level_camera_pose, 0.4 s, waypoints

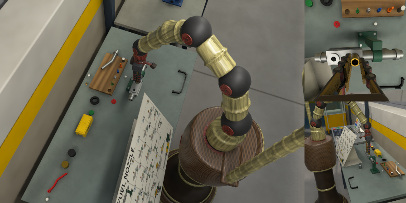R 41 1323 831, -1 100 0, 30 0 95, 20. Base. Camera 1556, 8 89 45, 100 -9 0
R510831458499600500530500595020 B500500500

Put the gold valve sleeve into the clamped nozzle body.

R510832458499600500530500595017
